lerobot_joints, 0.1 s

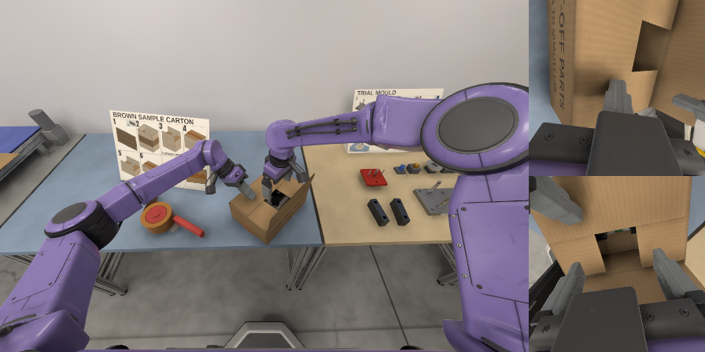R joints 128 3 37 85 -21 -63 15, 536 -41 179, 4 3 -100, 75 -66 1, 94. L joints 71 31 100 74 88 87 151, 539 47 121, -23 -61 -76, -53 -57 62, 0. Torso joints 839. Base. Head 0 49. Camera 128 0 692, 66 0 -75, 0 -100 0
{"right_j1.pos": 127.8, "right_j2.pos": 3.2, "right_j3.pos": 37.3, "right_j4.pos": 85.3, "right_j5.pos": -21.0, "right_j6.pos": -62.8, "right_j7.pos": 14.5, "right_grip.pos": 100, "left_j1.pos": 70.7, "left_j2.pos": 31.3, "left_j3.pos": 100.5, "left_j4.pos": 73.6, "left_j5.pos": 88.3, "left_j6.pos": 87.3, "left_j7.pos": 150.5, "left_grip.pos": 0, "t1.pos": 838.8, "forward.pos": 0.0, "left.pos": 0.0, "turn_left.pos": 0.0, "pan.pos": 0.1, "tilt.pos": 48.7}

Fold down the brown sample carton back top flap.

{"right_j1.pos": 138.5, "right_j2.pos": 12.3, "right_j3.pos": 37.1, "right_j4.pos": 100.1, "right_j5.pos": -25.1, "right_j6.pos": -54.5, "right_j7.pos": 14.2, "right_grip.pos": 100, "left_j1.pos": 70.6, "left_j2.pos": 31.2, "left_j3.pos": 100.2, "left_j4.pos": 73.2, "left_j5.pos": 87.9, "left_j6.pos": 86.9, "left_j7.pos": 150.4, "left_grip.pos": 0, "t1.pos": 838.8, "forward.pos": 0.1, "left.pos": 0.0, "turn_left.pos": 0.0, "pan.pos": 0.1, "tilt.pos": 48.6}
